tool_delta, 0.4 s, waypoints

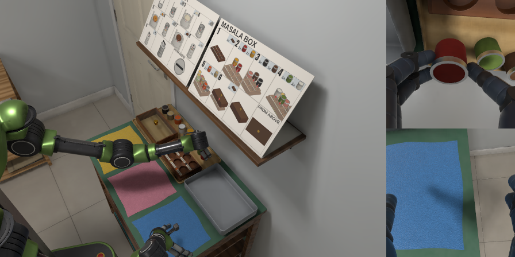R -65 1209 536, 48 82 31, 55 0 -84, 126, tips 0 -75 146, 12 74 147, -12 74 147. L 51 1256 1021, 29 94 18, -53 0 85, 34, tips 0 26 145, 12 -25 146, -12 -26 146. Base. Camera 1343, 0 72 69, 100 0 0

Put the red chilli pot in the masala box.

R500500500 L557608463503500506485t500488496i500511497m500510498
